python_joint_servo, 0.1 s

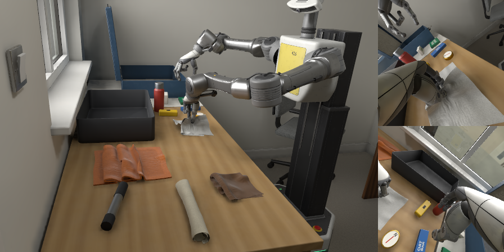R joints 55 77 -50 139 55 -83 77, 562 -265 195, -1 0 -100, 100 -2 -1, 59, tips 12 13 134, 26 88 135, 7 89 136, -11 44 71. L joints 72 40 -74 104 91 -49 -20, 585 -27 43, 0 -1 -100, 5 100 -1, 1, tips 18 -46 132, 25 -63 135, 7 -62 134, -11 -47 61. Torso joints 642. Base. Camera 963 1309 551, -25 -90 -36, -97 24 5
right.servo_j([0.969, 1.338, -0.876, 2.427, 0.958, -1.440, 1.340])
right.gripper.move(0.059)
right.move_thumb(0.012, 0.013, 0.134)
right.move_index(0.026, 0.088, 0.135)
right.move_middle(0.007, 0.089, 0.136)
right.move_ring(-0.011, 0.044, 0.071)
left.servo_j([1.249, 0.698, -1.296, 1.816, 1.587, -0.861, -0.353])
left.gripper.move(0.001)
left.move_thumb(0.018, -0.046, 0.132)
left.move_index(0.025, -0.063, 0.135)
left.move_middle(0.007, -0.062, 0.134)
left.move_ring(-0.011, -0.047, 0.061)
torso.move(0.642)
base.move(0.000, 0.000, 0.000)

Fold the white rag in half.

right.move_thumb(0.013, 0.013, 0.134)
left.servo_j([1.283, 0.725, -1.278, 1.840, 1.614, -0.901, -0.337])
left.gripper.move(0.000)
left.move_thumb(0.020, -0.066, 0.123)
left.move_index(0.023, -0.050, 0.130)
left.move_middle(0.005, -0.051, 0.129)
